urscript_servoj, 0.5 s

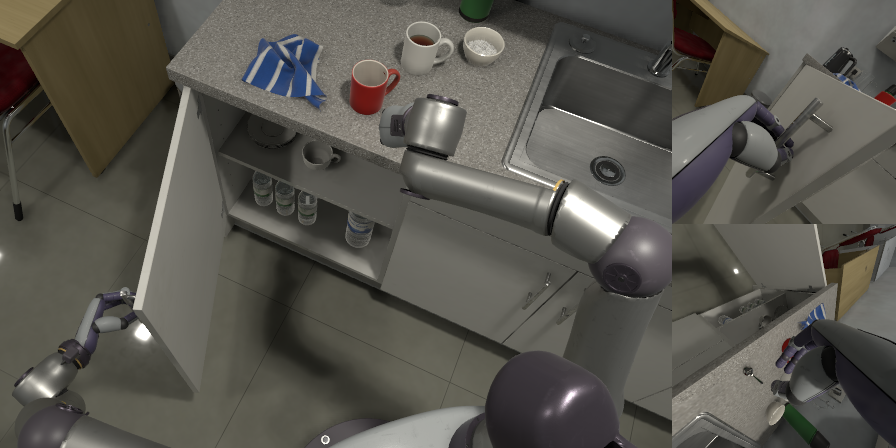R joints -32 23 99 -58 54 -12, 555 -166 1095, 30 -71 -63, 60 66 -46, 20, tips 16 33 137, 24 69 138, 5 69 138, -14 71 134. L joints 53 62 85 -110 -69 100, 521 417 738, 8 -95 -30, -100 -8 0, 0, tips 17 -47 135, 23 -62 138, 5 -62 138, -13 -63 134. Camera 8 218 1911, 44 -19 -88, -29 -95 6
servoj([-0.5649, 0.4018, 1.7246, -1.0163, 0.9370, -0.2167]) # right
rq_move(207) # right
set_thumb([0.016, 0.033, 0.137]) # right
set_index([0.024, 0.069, 0.138]) # right
set_middle([0.005, 0.069, 0.138]) # right
set_ring([-0.014, 0.071, 0.134]) # right
servoj([0.9231, 1.0850, 1.4785, -1.9125, -1.2079, 1.7414]) # left
rq_move(255) # left
set_thumb([0.017, -0.047, 0.135]) # left
set_index([0.023, -0.062, 0.138]) # left
set_middle([0.005, -0.062, 0.138]) # left
set_ring([-0.013, -0.063, 0.134]) # left

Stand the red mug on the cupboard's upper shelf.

servoj([-0.5658, 0.4647, 1.7693, -1.1327, 0.9063, -0.4233]) # right
set_thumb([0.017, 0.033, 0.137]) # right
set_index([0.024, 0.069, 0.137]) # right
servoj([0.9525, 1.3028, 0.8621, -2.0019, -1.3517, 2.0938]) # left
rq_move(244) # left
set_thumb([0.017, -0.041, 0.137]) # left
set_index([0.024, -0.062, 0.137]) # left
set_middle([0.005, -0.062, 0.137]) # left
set_ring([-0.013, -0.064, 0.134]) # left
